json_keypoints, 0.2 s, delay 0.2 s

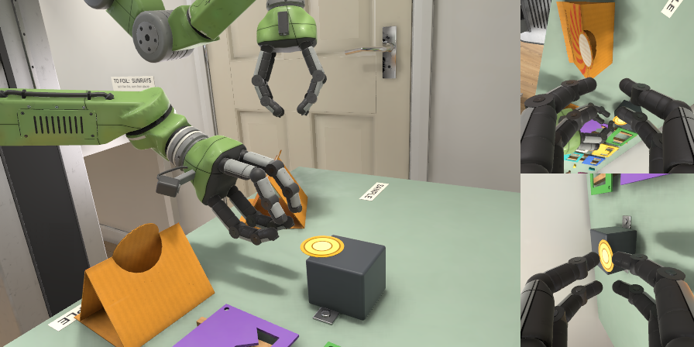R 460 -169 887, 83 -31 -47, -44 16 -88, 12, tips 19 -15 145, 18 13 145, -18 13 145, -18 -13 145. L 441 19 990, 3 -24 -97, 99 11 0, 24, tips 19 20 147, 18 -20 147, -18 -19 147, -18 19 147. Base. Camera 585 -640 1114, -28 90 -32, 96 26 -9
{"right": {"points": [360.6, -132.3, 942.9, 466.9, -172.1, 900.7, 452.8, -166.8, 872.4], "thumb": [18.5, -15.0, 145.3], "index": [18.4, 13.0, 144.7], "middle": [-18.4, 13.2, 144.6], "ring": [-18.4, -13.5, 144.7]}, "left": {"points": [437.7, 48.2, 1106.6, 462.7, 21.7, 990.2, 419.0, 16.9, 990.2], "thumb": [18.5, 20.3, 146.5], "index": [18.4, -19.6, 146.7], "middle": [-18.4, -19.4, 146.6], "ring": [-18.4, 19.5, 146.6]}, "base": [0.0, 0.0, 0.000]}

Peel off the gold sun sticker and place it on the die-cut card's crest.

{"right": {"points": [388.2, -144.4, 923.8, 497.3, -183.4, 886.1, 478.7, -176.8, 848.9], "thumb": [18.5, -19.0, 146.3], "index": [18.4, 19.0, 146.9], "middle": [-18.4, 19.6, 146.8], "ring": [-18.4, -19.4, 146.9]}, "left": {"points": [432.2, 47.5, 1095.7, 457.5, 21.3, 979.2, 413.4, 16.1, 979.3], "index": [18.4, -20.0, 146.8], "middle": [-18.4, -19.8, 146.7], "ring": [-18.4, 19.8, 146.7]}, "base": [0.0, 0.1, 0.000]}
